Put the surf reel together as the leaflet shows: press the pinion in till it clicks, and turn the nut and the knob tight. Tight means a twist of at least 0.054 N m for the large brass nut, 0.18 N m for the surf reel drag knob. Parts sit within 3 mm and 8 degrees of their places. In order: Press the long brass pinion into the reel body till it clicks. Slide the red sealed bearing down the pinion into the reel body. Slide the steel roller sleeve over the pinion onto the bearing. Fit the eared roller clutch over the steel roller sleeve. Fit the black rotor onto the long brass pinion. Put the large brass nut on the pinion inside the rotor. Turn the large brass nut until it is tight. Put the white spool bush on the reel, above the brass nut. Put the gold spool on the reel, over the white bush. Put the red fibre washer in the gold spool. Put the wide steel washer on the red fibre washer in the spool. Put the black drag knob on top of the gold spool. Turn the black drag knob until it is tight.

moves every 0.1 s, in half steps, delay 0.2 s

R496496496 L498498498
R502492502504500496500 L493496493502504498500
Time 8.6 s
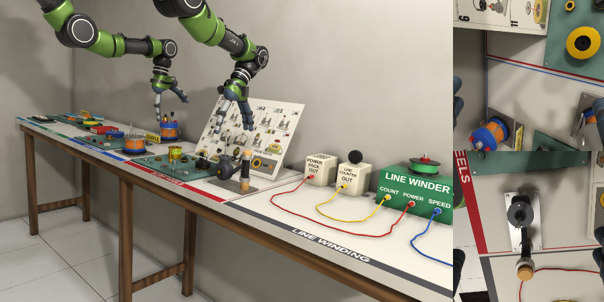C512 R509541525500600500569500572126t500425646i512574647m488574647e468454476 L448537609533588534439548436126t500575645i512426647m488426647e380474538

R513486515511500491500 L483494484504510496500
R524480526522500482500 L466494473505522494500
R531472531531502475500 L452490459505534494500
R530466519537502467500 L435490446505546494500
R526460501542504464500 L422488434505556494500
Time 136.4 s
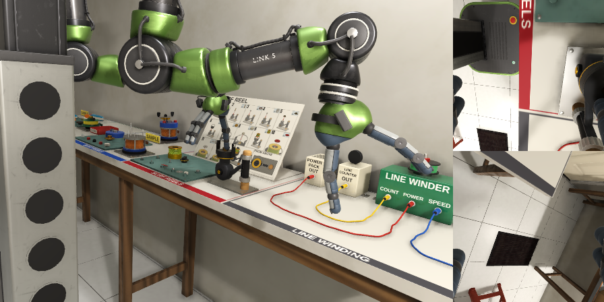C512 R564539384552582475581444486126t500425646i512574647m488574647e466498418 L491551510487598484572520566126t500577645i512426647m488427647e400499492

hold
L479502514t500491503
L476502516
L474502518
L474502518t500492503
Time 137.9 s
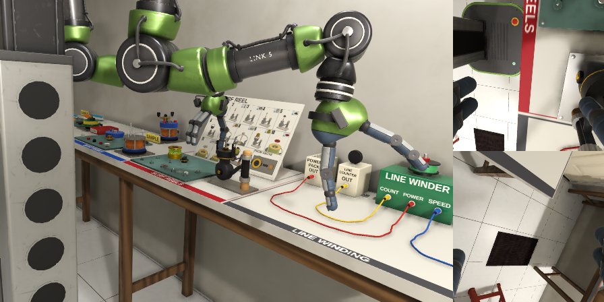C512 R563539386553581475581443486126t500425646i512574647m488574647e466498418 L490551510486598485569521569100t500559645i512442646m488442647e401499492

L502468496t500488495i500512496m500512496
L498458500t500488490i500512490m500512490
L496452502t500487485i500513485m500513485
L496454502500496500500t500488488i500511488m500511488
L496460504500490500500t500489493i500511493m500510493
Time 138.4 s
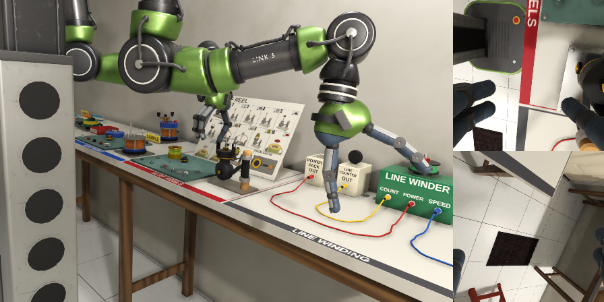C512 R564539385552582475581444486126t500425646i512574647m488574647e466498418 L492545508485598485568521570060t500539639i512462640m488462640e403499492

L493474505500476500500t500490498i500510498m500510498
L493488507502462498500t500489500i500511500m500512500
L489500511502448498500t500493497i500505498m500505498
L487506513502438498500t500498500i500502500m500502500
L484508517502430498500t500495498i500504499m500504499
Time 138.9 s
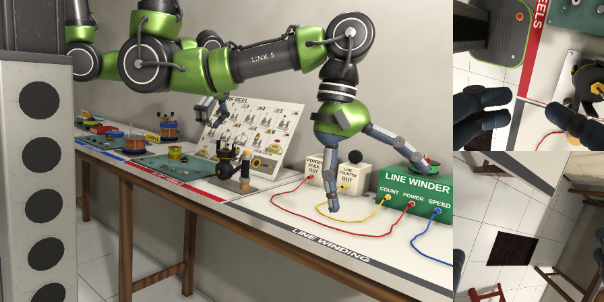C512 R563539385552582475581444486126t500425646i512574647m488574647e466498418 L492539510488598484556520580026t500522630i512479631m488479631e404499492

L484510519502426500500t500487493i500510496m500511496
L484510519500422500500t500498500i500502500m500502500
L486510519498420502500t500492496i500507497m500507497
L486510519492420499500t500506505i500497503m500496503
L486510519488422499500m500497502
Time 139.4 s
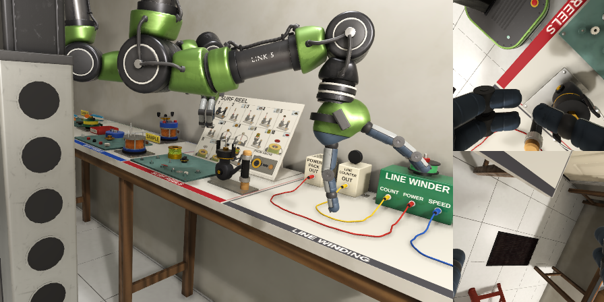C512 R563539385552582475581444486126t500425646i512574647m488574647e466498418 L489541513499598481506519598011t500514626i512485628m488485629e404499493

L484510519482422494500
L484510519481422492500t500503501
L482510516479424488500
L482510516481424486500
L482510516483424484500
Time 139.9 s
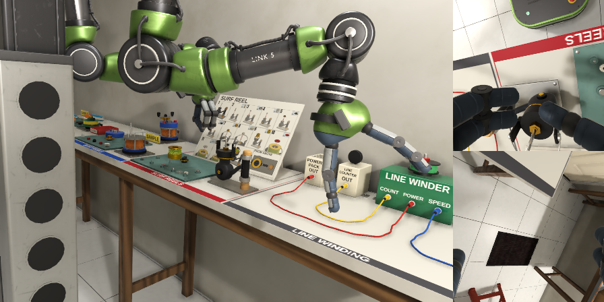C512 R563539385552582475581444486126t500425646i512574647m488574647e466498418 L487543517513596474456529585018t500518630i512483631m488483630e405499494

L482510516487422485500
L484510517491422487500
L485510515493422487500
L485510515497420492500
L485510513498420496500
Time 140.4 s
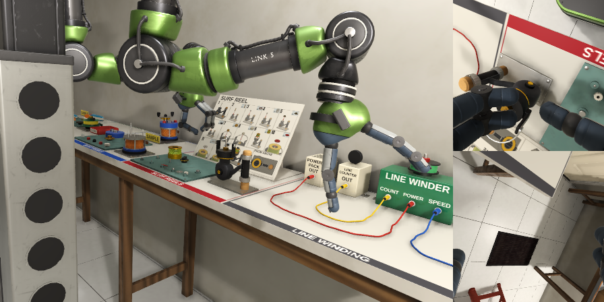C512 R563539385552582475581444486126t500425646i512574647m488574647e466498418 L484546521540590481419545539018t500519629i512483631m488483630e398499492

L485510513500420498500
L487510513500420498500
L487510515500420500500
L487510515500418500500
L489510515498418502500
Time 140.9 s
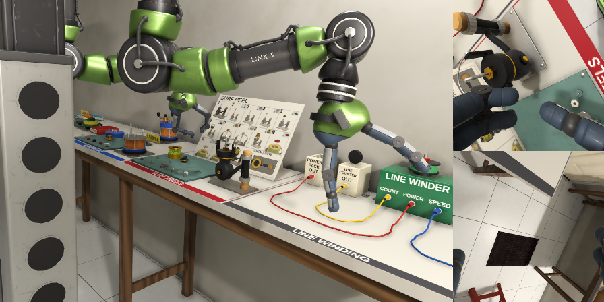C512 R563539385552582475581444486126t500425646i512574647m488574647e466498418 L482548524547588504412547492018t500519629i512483631m488483630e392499489

L489510515498420504500
L491510515495420506500
L489510515495420506500
L491510515491420505500
L490510517487420507500
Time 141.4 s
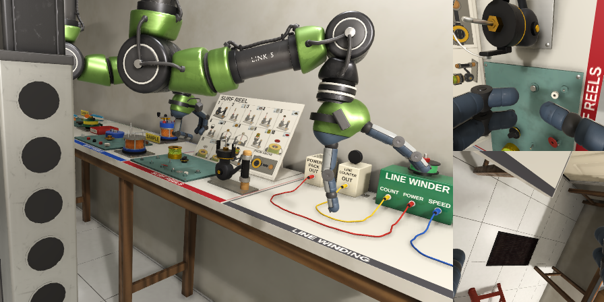C512 R563539385552582475581444486126t500425646i512574647m488574647e466498418 L479551529532589531436545438018t500519629i512483631m488483630e392499490

L490510519483422506500
L490508519479422508500
L490508519475424506500
L488508519472424503500
L488508519470426499500
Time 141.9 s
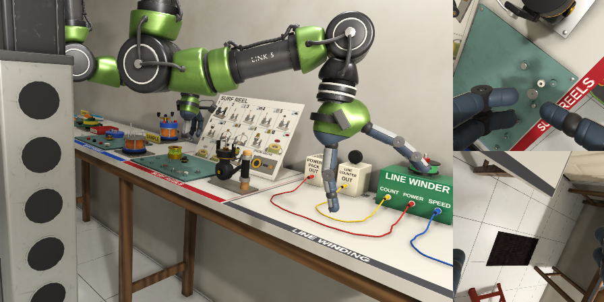C512 R563539385552582475581444486126t500425646i512574647m488574647e466498418 L477553533507594533481534408018t500519629i512483631m488483630e398499492

L488508519468426495500
L488508519471428491500
L486512519475428490500
L486520517481432490500
L489534515487438493500
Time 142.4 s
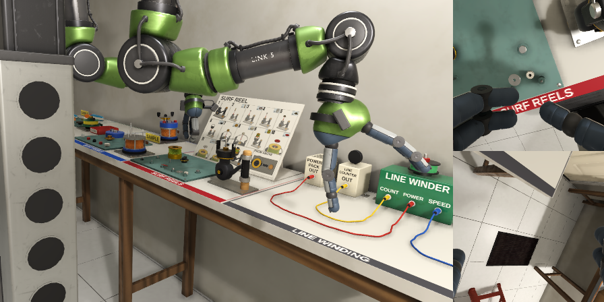C512 R563539385552582475581444486126t500425646i512574647m488574647e466498418 L475555536496599513530513405018t500519629i512483631m488483630e402499495

L491560511491450493500
L491582507495462493500
L493594505496476496500
L496592502500486498500
L498574502
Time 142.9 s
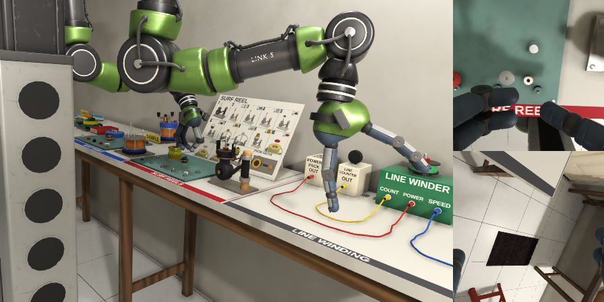C512 R563539385552582475581444486126t500425646i512574647m488574647e466498418 L473567539499600500569501428018t500519629i512483631m488483630e399499493

L498554500
L498528500500500498500
L498512498
hold
hold
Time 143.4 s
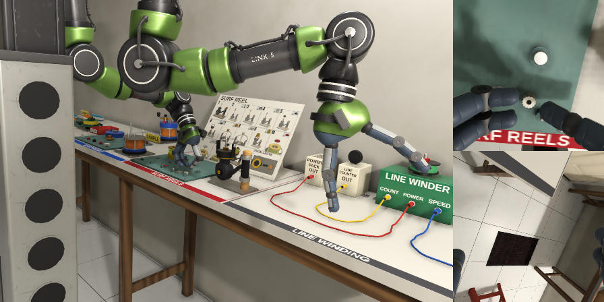C512 R563539385552582475581444486126t500425646i512574647m488574647e466498418 L473580540500600500572500431018t500519629i512483631m488483630e400499495

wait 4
L500498500
hold
hold
L498510500
L498522500
L498528500
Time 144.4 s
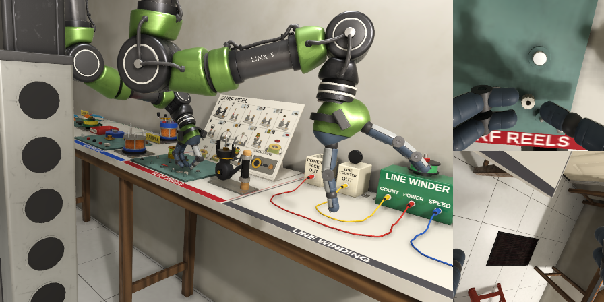C512 R563539385552582475581444486126t500425646i512574647m488574647e466498418 L473581540500600500572500431018t500519629i512483631m488483630e400499495

L500524498
L498516498
hold
hold
hold
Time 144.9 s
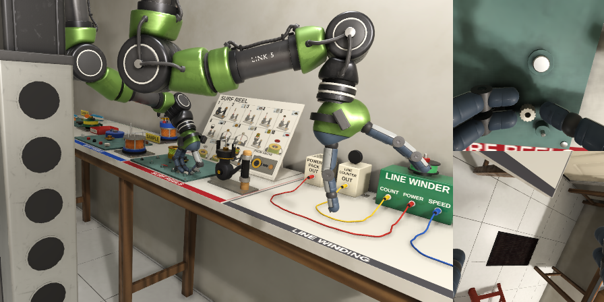C512 R563539385552582475581444486126t500425646i512574647m488574647e466498418 L473585540500600500572500431018t500519629i512483631m488483630e402499496

Lt500496500i500505500m500505500
hold
Lt500496501i500505500m500505500
Lt500496501i500505500m500505500
Lt500500501i500505500m500501500
Lt500501500i500505500
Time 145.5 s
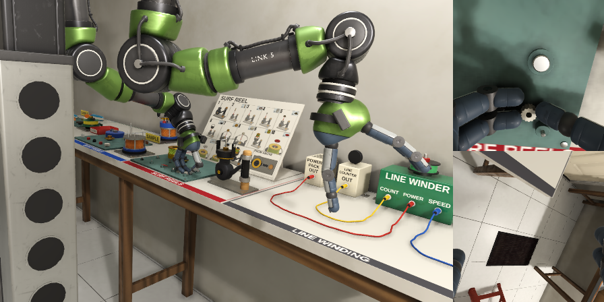C512 R563539385552582475581444486126t500425646i512574647m488574647e466498418 L473585539500600500572500431010t500515629i512488631m488487631e402499496

Li500505500m500499500
Lt500498499i500500499m500502499
Lt500497499i500500499m500503499
hold
L498498500
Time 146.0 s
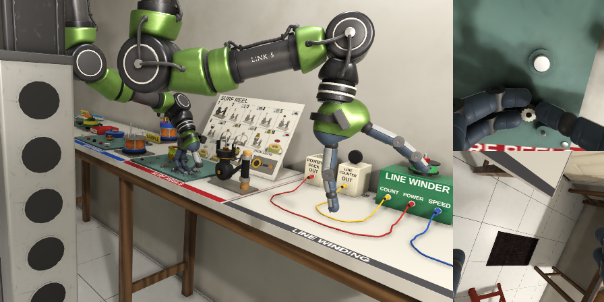C512 R563539385552582475581444486126t500425646i512574647m488574647e466498418 L473585540500600500572500431007t500514629i512493630m488487631e402499496

L498494500m500503499
L498488500
L498484500
L498480498
L500482500
